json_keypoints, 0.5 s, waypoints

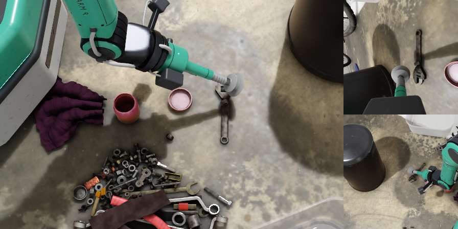R 611 -64 52, 77 0 -64, -63 -3 -77, 40. Camera 570 -417 895, -8 32 -94, 99 9 -5
{"arm": {"points": [518.3, -64.2, 127.9, 630.0, -62.7, 74.8, 591.9, -64.6, 28.5]}}

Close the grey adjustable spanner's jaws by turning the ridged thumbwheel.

{"arm": {"points": [515.8, -62.1, 122.7, 628.4, -61.0, 71.6, 591.2, -61.5, 24.6]}}
